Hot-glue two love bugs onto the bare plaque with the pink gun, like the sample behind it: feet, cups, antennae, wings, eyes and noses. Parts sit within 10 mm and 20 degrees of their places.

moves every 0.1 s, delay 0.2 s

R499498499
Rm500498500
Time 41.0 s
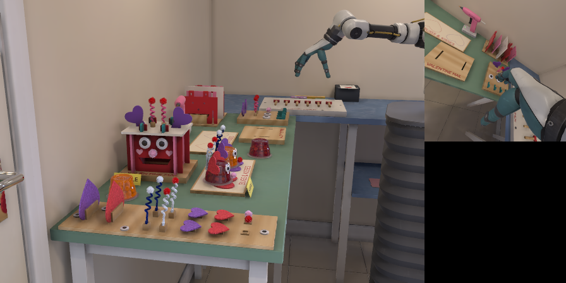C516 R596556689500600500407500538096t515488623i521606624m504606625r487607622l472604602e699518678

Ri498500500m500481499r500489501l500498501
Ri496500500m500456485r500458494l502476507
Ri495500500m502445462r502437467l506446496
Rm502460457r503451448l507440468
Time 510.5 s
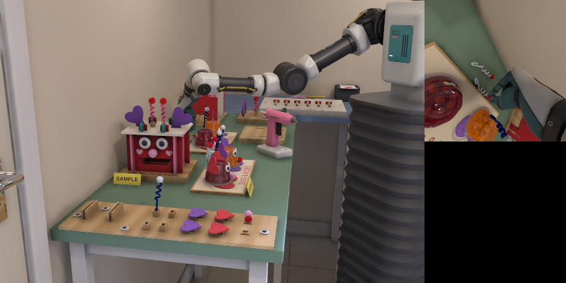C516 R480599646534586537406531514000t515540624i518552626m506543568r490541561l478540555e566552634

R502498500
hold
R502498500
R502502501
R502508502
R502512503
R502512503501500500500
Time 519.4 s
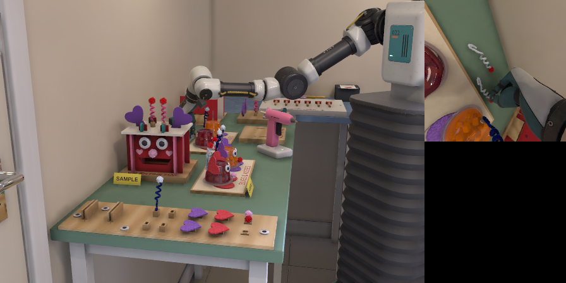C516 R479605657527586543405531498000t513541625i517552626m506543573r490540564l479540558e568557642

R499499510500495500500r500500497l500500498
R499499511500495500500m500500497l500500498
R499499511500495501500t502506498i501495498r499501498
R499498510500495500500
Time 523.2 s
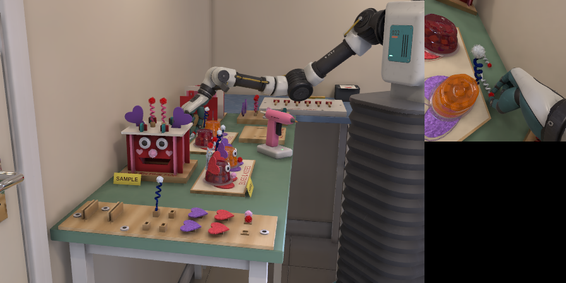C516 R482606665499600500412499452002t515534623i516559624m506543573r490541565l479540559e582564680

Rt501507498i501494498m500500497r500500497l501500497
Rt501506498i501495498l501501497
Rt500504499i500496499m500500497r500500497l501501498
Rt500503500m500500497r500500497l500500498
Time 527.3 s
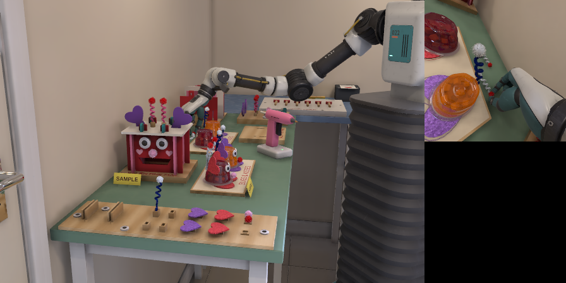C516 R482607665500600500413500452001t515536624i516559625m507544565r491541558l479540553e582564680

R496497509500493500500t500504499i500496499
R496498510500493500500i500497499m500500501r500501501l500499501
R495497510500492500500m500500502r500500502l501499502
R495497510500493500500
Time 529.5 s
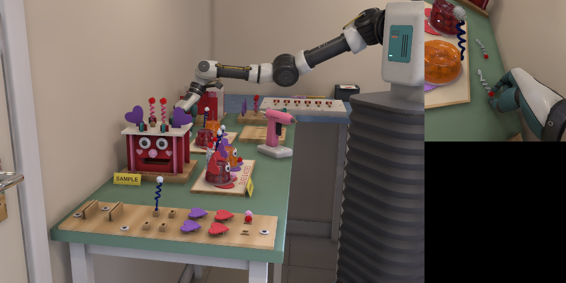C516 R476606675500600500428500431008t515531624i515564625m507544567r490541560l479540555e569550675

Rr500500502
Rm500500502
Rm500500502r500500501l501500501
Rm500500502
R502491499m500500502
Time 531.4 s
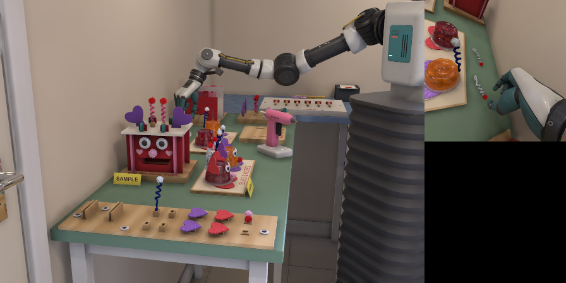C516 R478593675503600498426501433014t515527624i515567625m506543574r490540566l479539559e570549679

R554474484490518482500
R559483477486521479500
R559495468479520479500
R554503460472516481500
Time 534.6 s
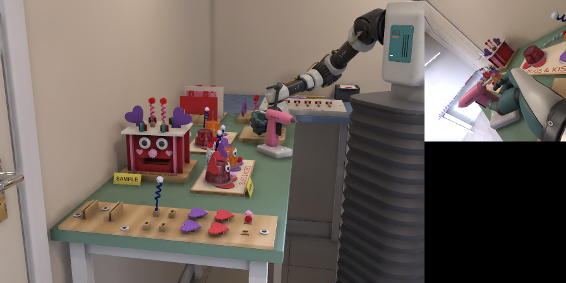C516 R546587613521507402402497479015t515526624i515568626m506544574r490540566l479539559e616557713

Rt500470497i503526497m497559541r496556551l495535547
Ri505516497m500545521r496561534l491563531
Ri503507498m501525502r500546508
Rt500497499m501511499r501520498
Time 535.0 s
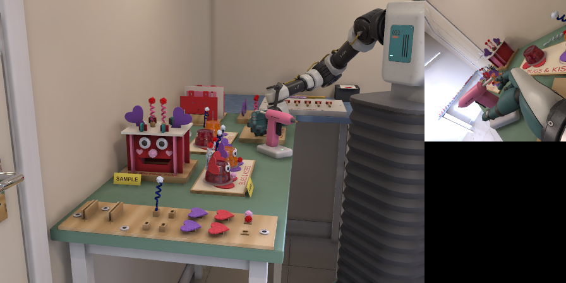C516 R546587613521507402402497479093t515491624i519603625m503595626r486586623l473572610e616557713

Rr501509498l500511495
Rl500506497
Rt500504501i500498501m500497500r500498500l500502499
R502501491t500509501i500489501m500488500r500488500l501493504
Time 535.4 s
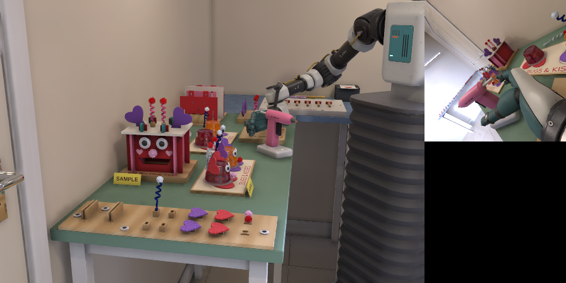C516 R546587613521507402402497479096t515488623i521606624m504606625r487606622l472602604e616557713

R505504481i500489501m500488500r500488500
R507505472500501500500t500506500i500495500m500495500r500495500l500493503
R507503470t500505500i500497500m500497500r500497500l500498501
R506502470t500507501i500497500m500498500l500499501
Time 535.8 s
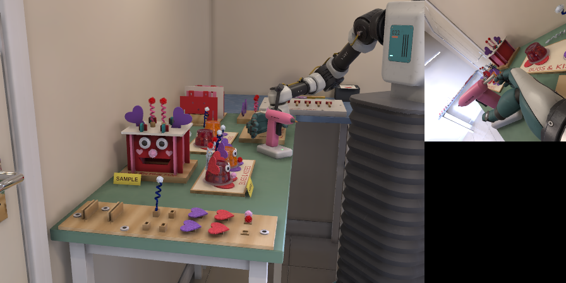C516 R548589608521507402402497479082t515497624i521595625m504594625r487595622l472596607e620564709

R505502471t500502500i500498500
R505502470i500499500
R504501472501501500500
R504500477
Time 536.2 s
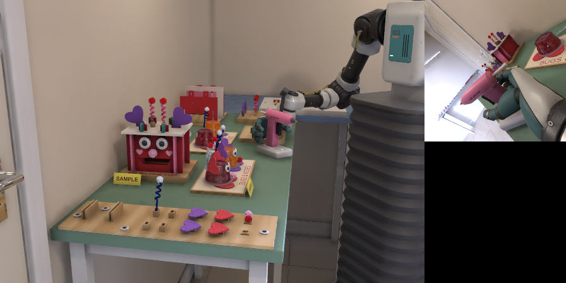C516 R550589599520507402402497479076t515502625i521593626m504593625r487593622l473593608e628576698

R503500486
R502500493
hold
R500499499
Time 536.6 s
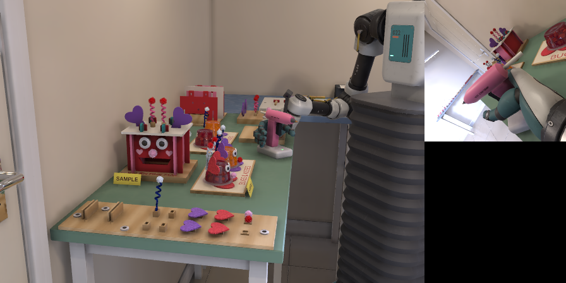C516 R551590591520507402402497480077t515501624i521592626m504593625r487593622l473593608e635585684

hold
Rt501505500i500496500m500496500r500497500l500496501
Rt501506500i500482500m500486500r500483500l496497501
Ri502489502m499491503r498487502l497483504
Ri502492502m498492503r498482498l498483503
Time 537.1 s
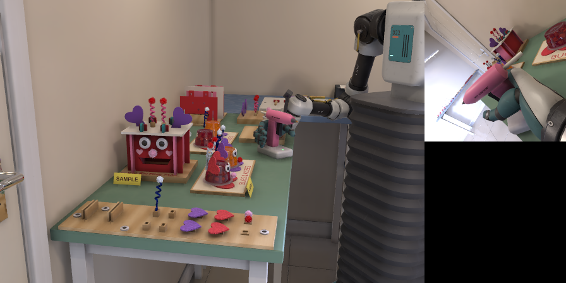C516 R551590591520507402402497480071t515503624i521589626m504590625r487591622l473589609e635585684

Ri501492501m499491502r500483497l499483502
Ri500490501m500489501r501483496l502484500
Ri499490500m501488500r502484494l503484498
Ri499489499m501487499r502485493l504485497
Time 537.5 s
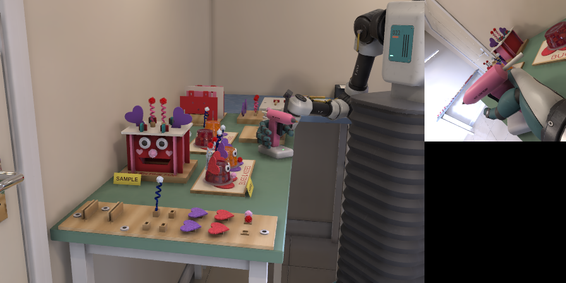C516 R551590591520507402402497480056t516507624i523577628m503579628r486570620l471568613e635585684

Ri499487498m501487497r502486492l506486496
Ri499488498m500488497r502487491l507487494
Rm500492498r502487490l506490495
Rr501488490l504493496
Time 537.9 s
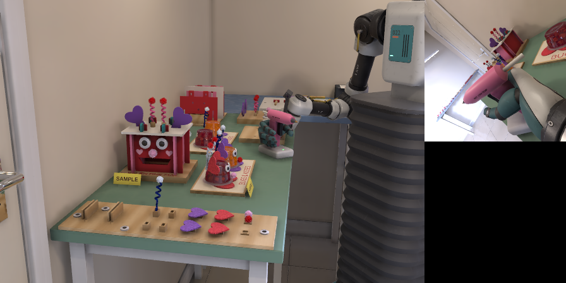C516 R551590591520507402402497480040t516507624i522562627m504562627r488550612l475549610e635585684

Rr501490489l502496497
Rr501491488l501499498
Rt502521499i500494497m501489493r501494491l499506502
Rt503526499i500493497m501488492r501493487l500502500
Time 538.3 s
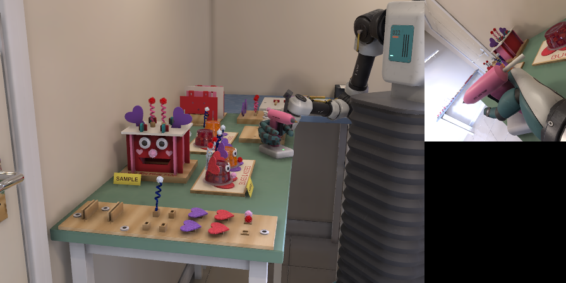C516 R551590591520507402402497480033t516507624i521555626m504554625r490535599l480538604e635585684

Rt502522500i500494497m501490493r501494487l501501499
Rt501515500i500495497m500495494r501496489
Rt499505501m500497495r500499492
Rt497490502i499497497m500497495r500499492
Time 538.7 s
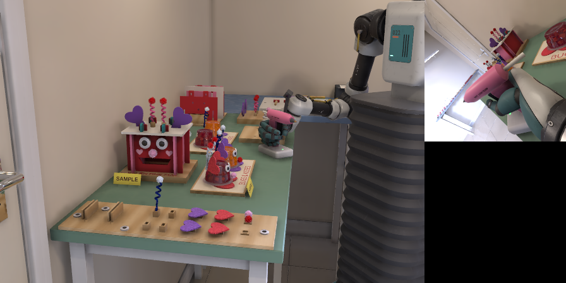C516 R551590591520507402402497480000t518530624i521547622m505542617r492525582l480540604e635585684

Rt495474501i499497497m500498495r500499491
Rt495467498i500497497m500498495r501498490
Ri500497496m500498495r501499491
hold
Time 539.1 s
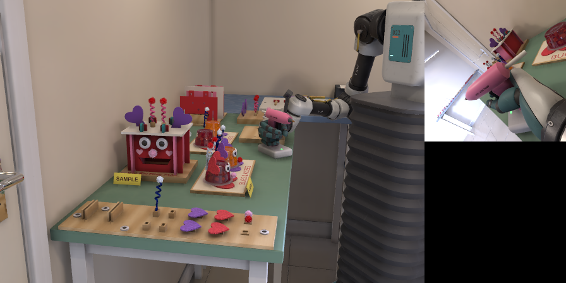C516 R551590591519507402402497480011t515515627i520543618m505538610r492524576l480540603e635585684

hold
R500486499t498523500i500496495m500499496
R500475500
R497469503504499499500i500497495
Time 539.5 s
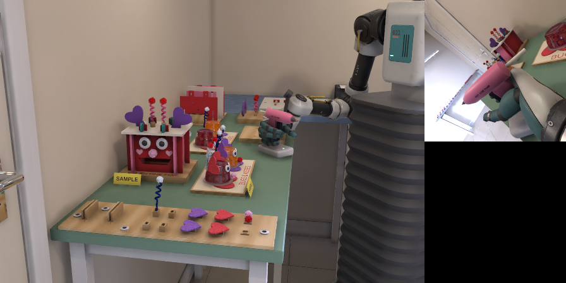C516 R551590591519507402402497480027t512497624i520540615m505537606r492522574l480540603e635585684

R493475508509499498500i500497496
R481479517518500494500i500498495
R467482525524503490500i500498495
R452485529526508486500
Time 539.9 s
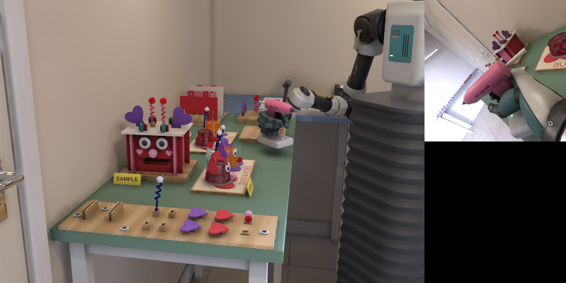C516 R550582593521512403402499479001t510520624i520536608m505536603r492522574l480540603e633583687

R441490528525511484500
R435493522523511483500
R433492516523508484500
R435488507524505489500
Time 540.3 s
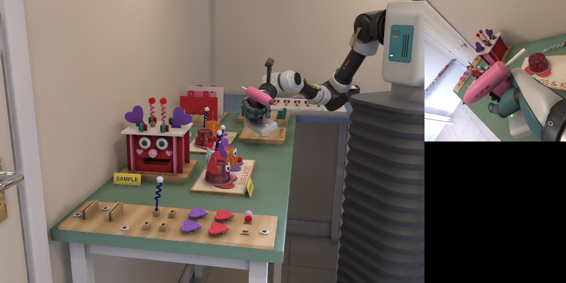C516 R534578603518538409403520489000t510520624i520534603m505536603r492522574l480540603e615576693

R439484500528502496500
R439484499531501502500
R439488503534501505500
R441497511533499505500
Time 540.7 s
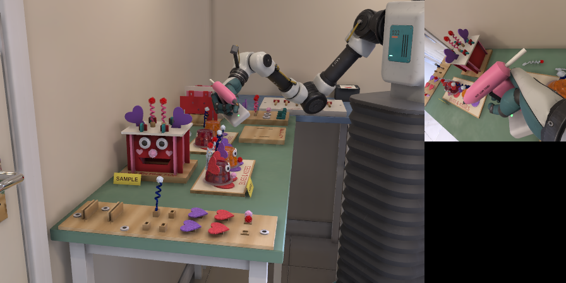C516 R509575608517561423406534506000t510520624i520534603m505536603r492522574l480540603e591576671

R445504516531497503500
R452510521527494501500
R460514522523491499500
R468518523520490498500
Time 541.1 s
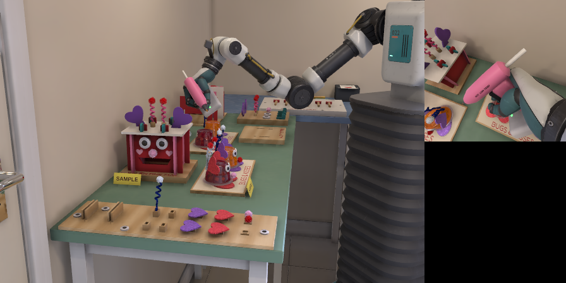C516 R485575613514587454405525518000t510520624i520534603m505536603r492522574l480540603e573564645

R476520524518489497500
R483520524515488496500
R489519524513488495500
R495518522510488495500
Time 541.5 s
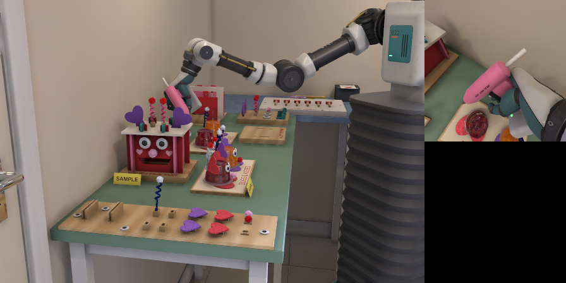C516 R471583625522596483404524512000t510520624i520534603m505536603r492523574l480540603e562545637

R500515517508490496500
R502508509
hold
hold
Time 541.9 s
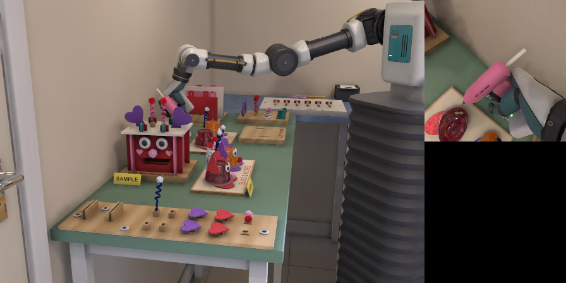C516 R468589633530595497405530503000t510520624i520534603m505536603r492523574l480540603e558535636

R503497499
hold
Rt494501499i499499497m501499496
Rt489503497i499498494m501498493
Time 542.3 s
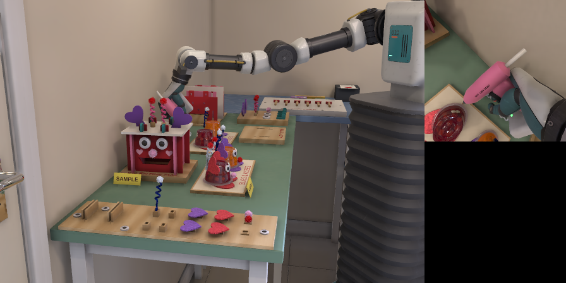C516 R468590634530595499405530501000t510520624i520534603m505536603r492523574l480540603e557534636

Rt489502496
Rt492500496i500499495
Ri500499494m500498495
Rt502501501i501498494m499498494
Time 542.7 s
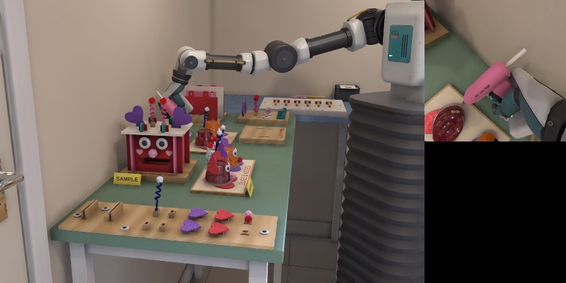C516 R468590634530595499405530501000t500523621i519532598m506535598r492522574l480540603e558534636

Rt506500503i501498493m499497494
hold
hold
Rt494504499i499500504m501500503
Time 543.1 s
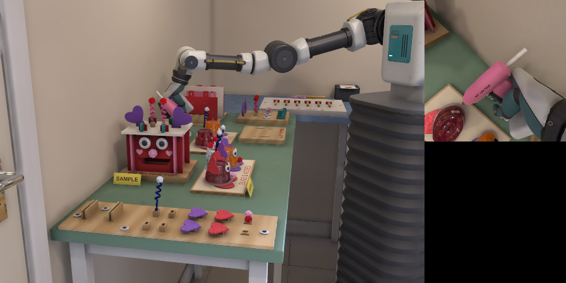C516 R468590634530595499405530501000t500522621i520531594m505534595r493522573l480540603e558534636

Ri498499504m501501505
Ri498499504m501501505
Rt500502500m501501501
Rt502501500i500498497m500500498
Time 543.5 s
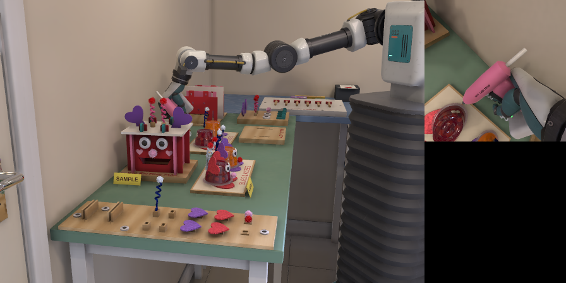C516 R468590634530595499405530501000t498523621i519532597m506535598r493522573l480540603e558534636

Ri501499495m500499496l499500500
hold
R505500499501499501500i502501496m499498496
R509504499m498498496l501500500
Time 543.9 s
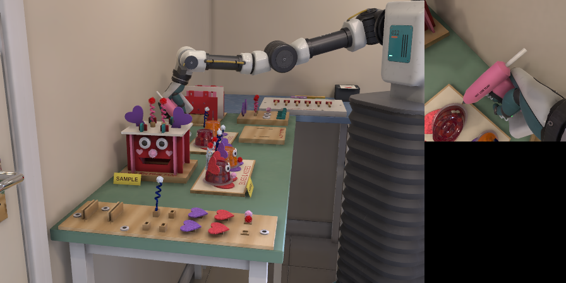C516 R468590634530595499405530501000t499524621i519531596m506535598r492522574l479540603e558534636

R513507498501499501500t499500500i501501496m498498495
R512505499i500500497m498497495
R510502499500499501500i499498498m500497496
R507499499i498497499m502497496
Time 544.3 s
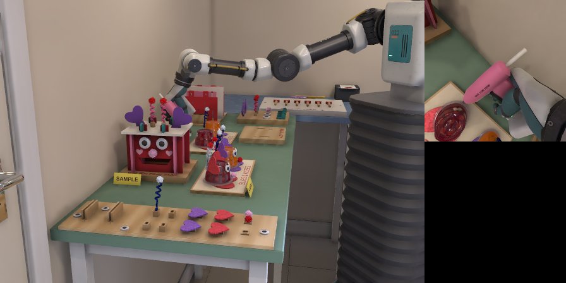C516 R471593633529596500404529501000t499524621i520532594m504535595r493522574l480540603e561544637

R505498499
hold
R503497500i501501501m500500501
Rm500501501
